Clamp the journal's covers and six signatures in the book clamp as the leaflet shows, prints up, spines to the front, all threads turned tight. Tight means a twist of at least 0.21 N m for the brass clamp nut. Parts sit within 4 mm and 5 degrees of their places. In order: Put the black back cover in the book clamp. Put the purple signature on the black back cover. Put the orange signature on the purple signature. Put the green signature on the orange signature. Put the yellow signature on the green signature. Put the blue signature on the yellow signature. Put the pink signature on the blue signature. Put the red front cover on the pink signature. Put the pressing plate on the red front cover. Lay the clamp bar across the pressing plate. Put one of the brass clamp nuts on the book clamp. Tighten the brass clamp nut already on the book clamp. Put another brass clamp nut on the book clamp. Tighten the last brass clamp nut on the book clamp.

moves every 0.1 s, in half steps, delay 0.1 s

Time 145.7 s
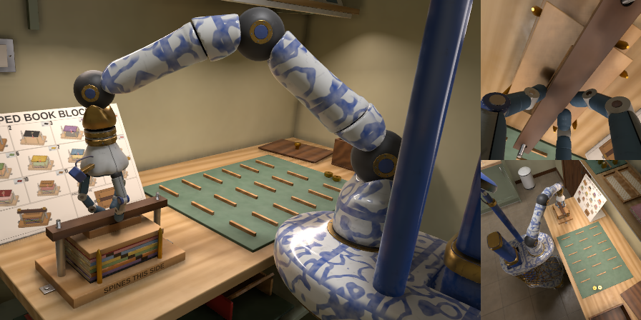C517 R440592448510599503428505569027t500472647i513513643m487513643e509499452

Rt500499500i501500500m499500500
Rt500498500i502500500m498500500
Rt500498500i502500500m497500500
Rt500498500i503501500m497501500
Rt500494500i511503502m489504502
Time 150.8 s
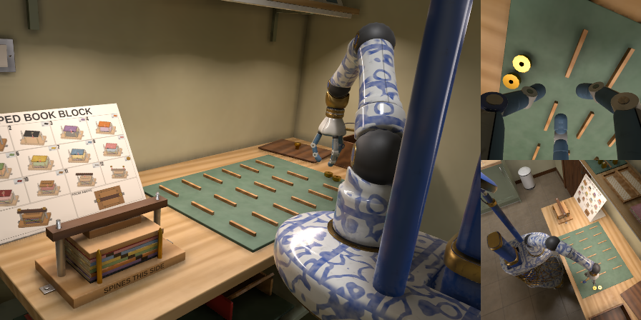C517 R587598590500600500421500438043t500470646i526515647m475514647e584503515

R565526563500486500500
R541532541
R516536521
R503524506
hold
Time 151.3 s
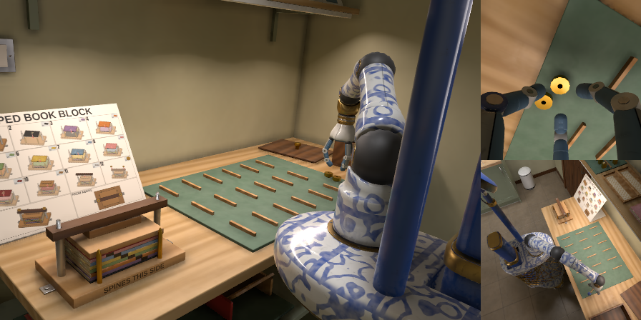C517 R596606599500600499425499433043t500470646i526515647m475514647e588517523

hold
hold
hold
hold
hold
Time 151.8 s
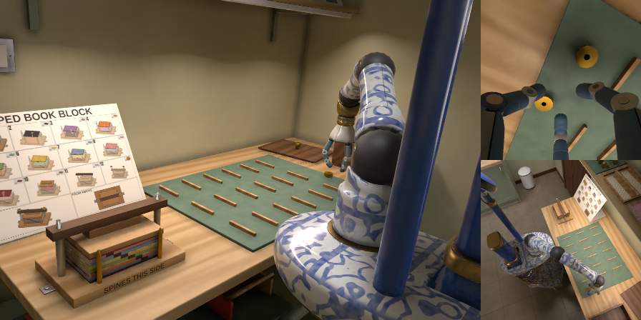C517 R596606599500600500425500434043t500470646i526515647m475514647e588516523

R509500487
R520498470500502500500
R531496455500508500500
R533498449500512500500
R529498456500508500500
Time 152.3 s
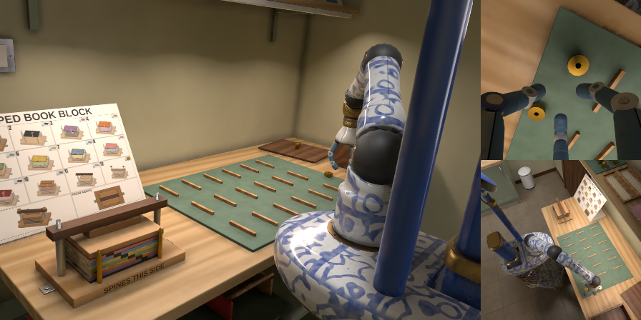C517 R602606591500600500422500437043t500470646i526515647m475514647e591508518

R521498468500504500500
R511500483
hold
hold
hold
R503512497
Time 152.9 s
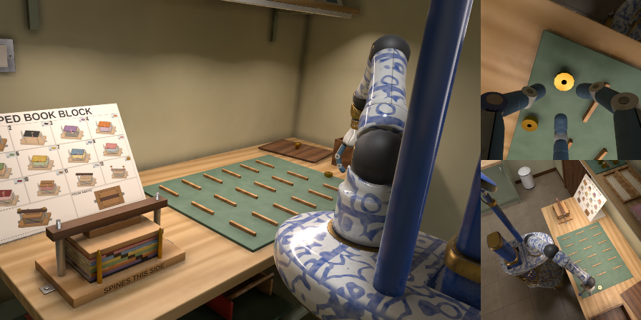C517 R605606586500600500421500439043t500470646i526515647m475514647e593505515

R505528491
R507538490
R505538491
R504536496
R501528499
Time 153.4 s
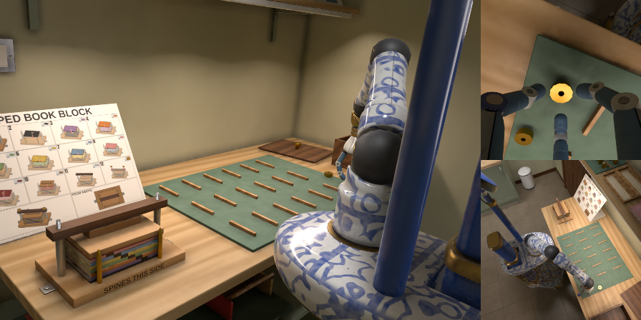C517 R606614584500600500421500439043t500470646i526515647m475514647e594508517

R500514500
hold
hold
Rt500502500i497499500m502499500
Rt500505500i495498500m504498500
Ri495497500
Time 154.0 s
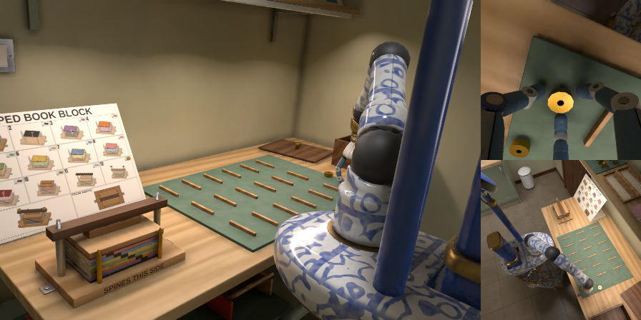C517 R606617584500600500421500439042t500471646i525515647m475514647e594509517

Rt500505500i496497500m504498500
Rt500505500i496497500m504497500
Ri495497500m504497500
Rt500505500i495497500m504497500
Rt500501500i499499500m501500500
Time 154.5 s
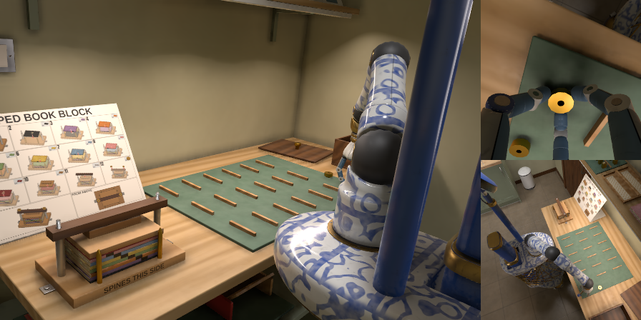C517 R606617584500600500421500439028t500478647i519511647m481511647e594509517

Rt500505498i493496497m507497497
Rt500510495i487492493m513493493
R501498499t500514494i483490490m517490491
R500484500t500513494
R500468500t500508497i488493494m511494495
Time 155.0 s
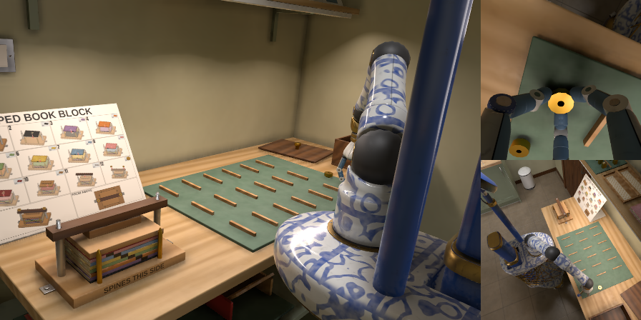C517 R606615584500600500421500439025t500479646i518510646m482510646e594509517

R500450500
R500440500t500509496
R500446500499500501500t500511495i486492493m513493493
R500460500t500512494i485491492m515492492
R500478500i484491491m515491492
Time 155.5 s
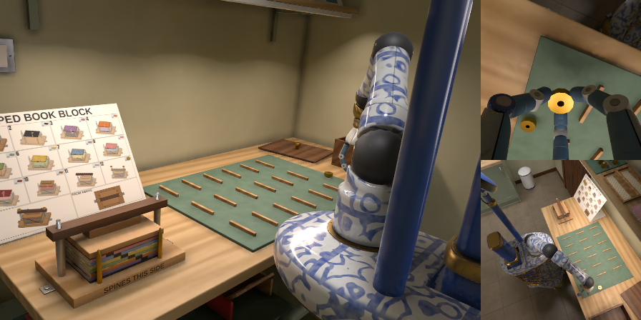C517 R606603584500600500421500439025t500479646i518510646m482510646e594503513

hold
Rt500512495
hold
hold
hold
R500500500
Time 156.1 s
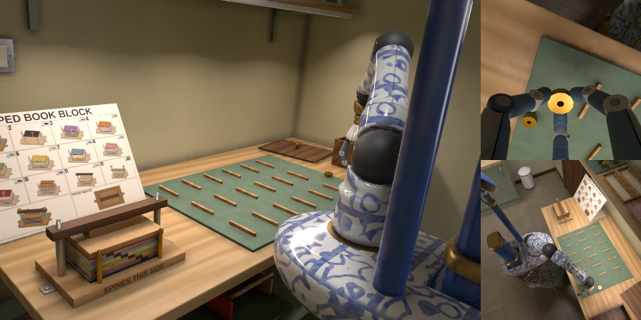C517 R606602584500600500421499439025t500479646i518510646m482510646e594502513

hold
R500500500
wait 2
R481496482500498500500
R459492465500496500500
R439486449501488499500
R427486438500478500500
R420484431500470500500i485490492
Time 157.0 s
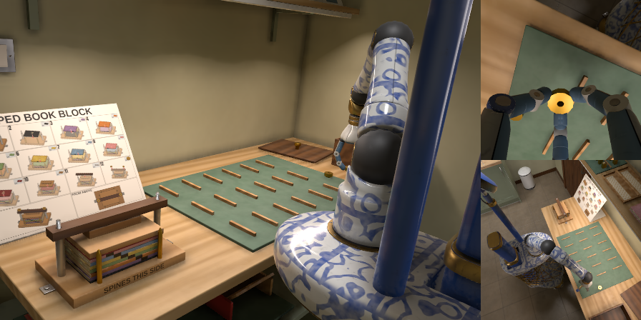C517 R597600576500600500425500434025t500479646i518510646m482510646e589493506

R418484430499468499500
R419484428497468500500
R417484428499466501500
R417484428499466501500
R417484428497466500500
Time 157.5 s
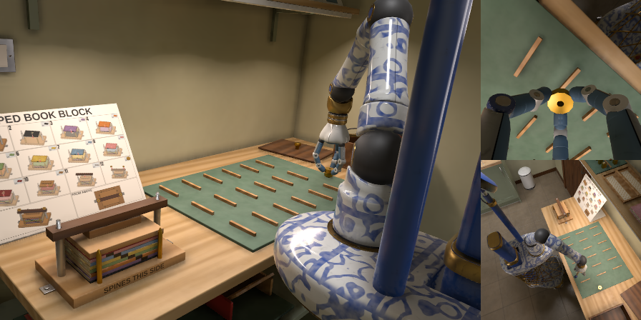C517 R575596557500600501448501415025t500479646i518510646m482510646e580481493

R418484430497466500500
R418484430499466501500
R418484430499466501500
R417484428499466501500
R417484428497466500500
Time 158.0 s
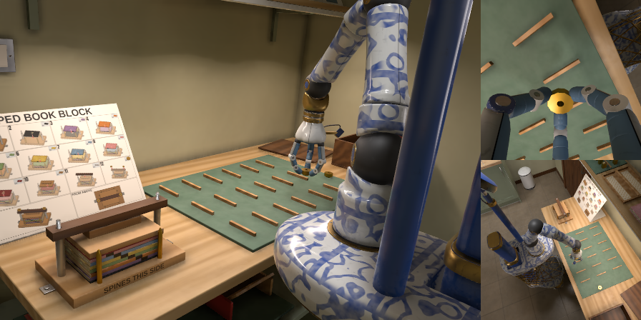C517 R552592538500600500477500403025t500479646i518510646m482510646e573474480

R418484430497468500500
R420484431499468501500
R418484430499466501500
R415484430499466501500
R415484430499466501500
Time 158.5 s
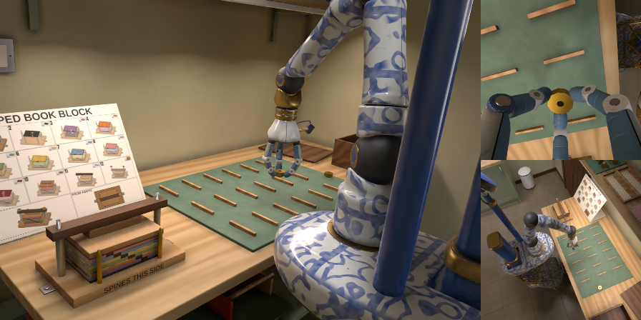C517 R530588518501600500508500400025t500479646i518510646m482510646e567471470

R417484431499468501500
R418484430499468501500
R417484431499466501500
R417484431499466501500
R415486430499466501500
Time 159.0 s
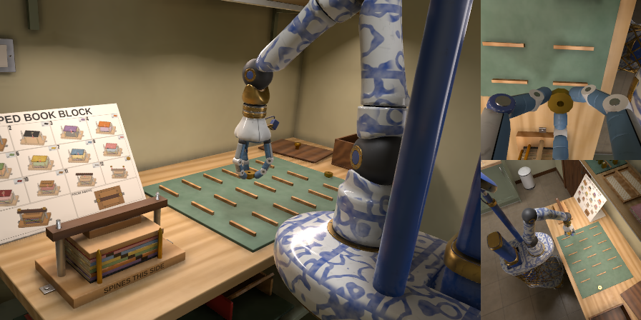C517 R508584500501600501539500408025t500479646i518510646m482510646e562471467

R415486430499468501500
R417486428499468501500
R417486428499466501500
R418488430499466501500
R418490430499468501500
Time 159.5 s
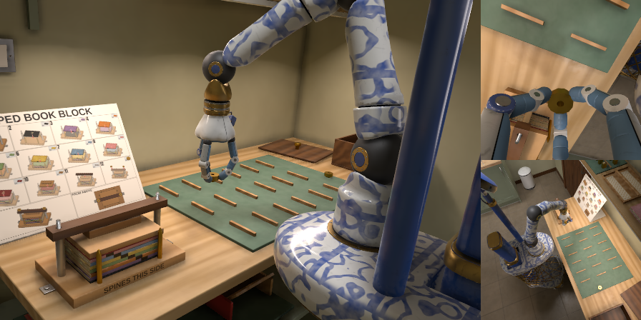C517 R485580480501600500565500424025t500479646i518510646m482510646e552474471

R417492428499468501500
R417492428499466501500
R418492430499466501500
R418492430499468501500
R417492428500468503500
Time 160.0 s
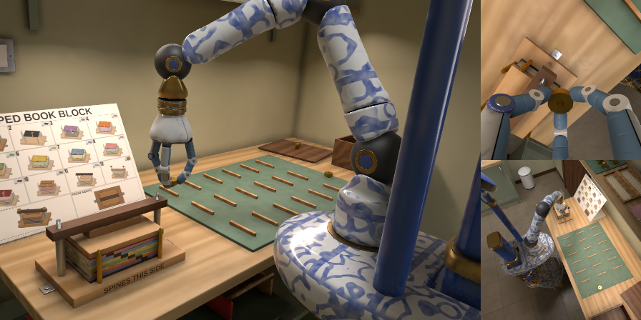C517 R463578461501600500585499448025t500479646i518510646m482510646e534483475

R417494428500466503500
R417494428500466500500
R417494428500466500500
R417492428500468503500
R417492428499468504500
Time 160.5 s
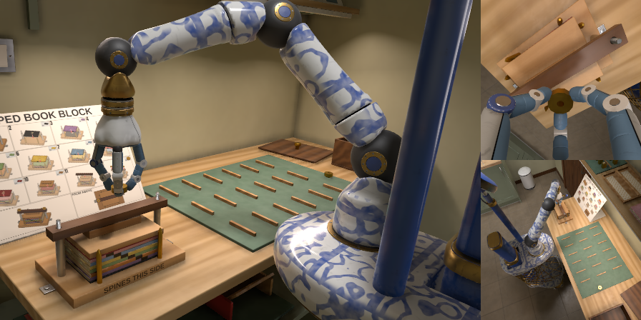C517 R440577442501600500597499477025t500479646i518510646m482510646e512498468

R421494432499472501500
R424498438499478501500
R446510455500488503500
R472522477
R490516493500498503500
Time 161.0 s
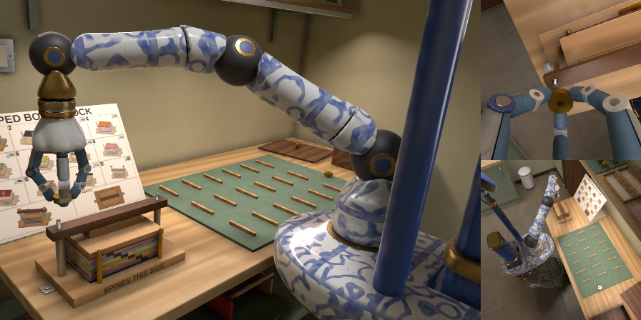C517 R423577426501600500600499496025t500479646i518510646m482510646e499514453

R496506499
hold
hold
hold
hold
R503512500501502499500
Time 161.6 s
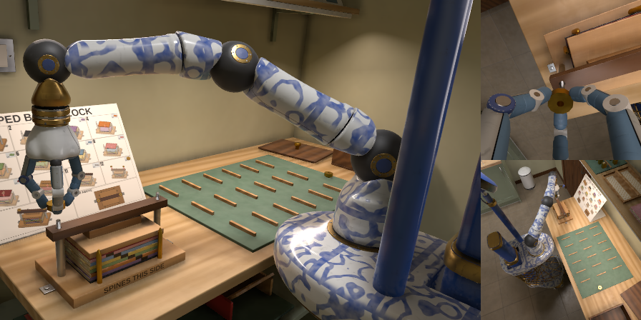C517 R422579426500600500600500497025t500479646i518510646m482510646e498515453

R504524501503502500500
R503524500
R503516500
R501512501t500509496i490494495m510493495
R501510501
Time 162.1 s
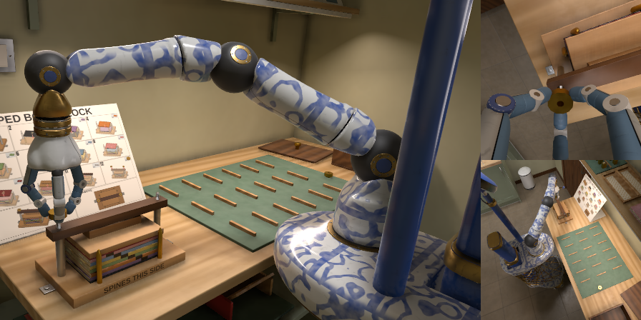C517 R422584426500600501600500496025t500479646i518510646m482510646e498515454

R500508500t500510496i489494495m511493495
Rt500512495i487493494m512492494
Rt500513495i486492494m514491493
Ri485491493m515491492
hold
